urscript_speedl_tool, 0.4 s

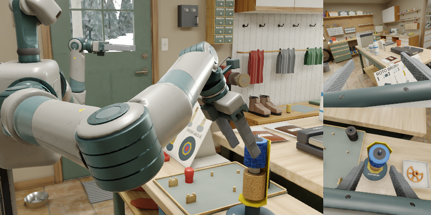R 202 282 776, 48 85 22, 43 -1 -90, 69. L -147 70 1571, 99 7 -8, -8 -2 -100, 128. Base. Camera 511, 0 22 97, 100 1 0

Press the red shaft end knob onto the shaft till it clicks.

speedl(in_tool([-0.028, 0.000, -0.034, 0.00, 0.00, 0.00]), a=5) # right
rq_move(117) # right
speedl(in_tool([0.000, 0.001, 0.000, 0.00, 0.00, 0.00]), a=5) # left
rq_move(0) # left
set_base([0.000, 0.000, 0.000])
